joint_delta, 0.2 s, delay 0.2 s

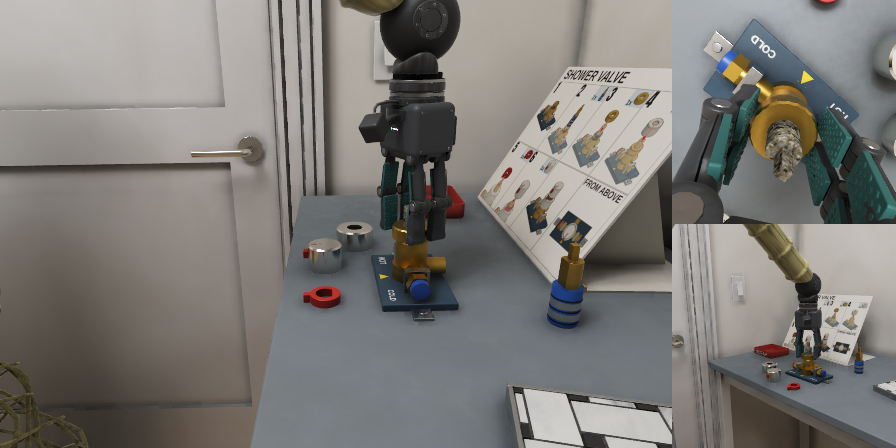R joints 149 7 -15 98 3 -51 161, 741 -414 88, 1 0 -100, -1 100 0, 49. Torso joints 470. Base. Camera 428 -877 278, 39 86 -33, 91 -41 -1

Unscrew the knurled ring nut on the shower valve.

R507536533499437498377490 B500500500
